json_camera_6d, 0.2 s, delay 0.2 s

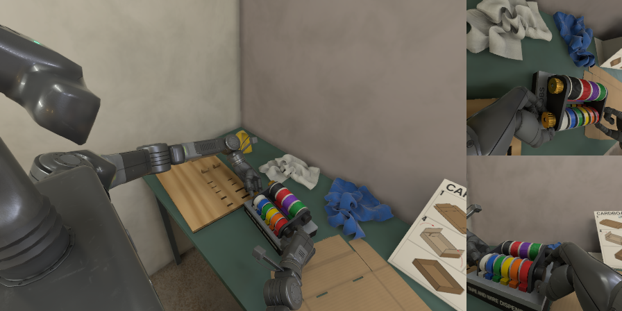R 179 248 768, -2 2 100, 74 -67 3, 14, tips 15 26 124, 15 68 125, 7 43 71, -10 40 63, -21 40 57. L 86 150 911, 13 84 -53, -63 -34 -69, 19, tips 15 -21 124, 15 -66 126, 6 -43 74, -10 -40 66, -21 -39 59. Base. Camera 741, -3 -80 -60
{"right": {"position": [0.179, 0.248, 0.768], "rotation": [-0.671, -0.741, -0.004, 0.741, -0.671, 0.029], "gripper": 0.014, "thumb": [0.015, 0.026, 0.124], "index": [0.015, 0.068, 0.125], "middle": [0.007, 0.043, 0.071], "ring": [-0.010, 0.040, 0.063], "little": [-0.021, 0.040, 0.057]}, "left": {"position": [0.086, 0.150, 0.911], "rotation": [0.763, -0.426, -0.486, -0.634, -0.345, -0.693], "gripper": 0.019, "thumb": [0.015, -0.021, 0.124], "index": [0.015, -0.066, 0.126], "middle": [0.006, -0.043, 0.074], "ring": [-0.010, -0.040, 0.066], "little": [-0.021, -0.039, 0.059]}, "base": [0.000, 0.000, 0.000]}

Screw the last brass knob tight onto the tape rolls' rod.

{"right": {"position": [0.179, 0.248, 0.767], "rotation": [-0.660, -0.751, -0.004, 0.750, -0.660, 0.043], "gripper": 0.000, "thumb": [0.017, 0.043, 0.119], "index": [0.018, 0.051, 0.120], "middle": [0.007, 0.043, 0.066], "ring": [-0.010, 0.040, 0.058], "little": [-0.021, 0.040, 0.053]}, "left": {"position": [0.085, 0.150, 0.911], "rotation": [0.747, -0.434, -0.504, -0.651, -0.321, -0.688], "gripper": 0.001, "thumb": [0.016, -0.039, 0.120], "index": [0.017, -0.050, 0.120], "middle": [0.006, -0.044, 0.069], "ring": [-0.009, -0.040, 0.061], "little": [-0.021, -0.039, 0.056]}, "base": [0.000, 0.000, 0.000]}
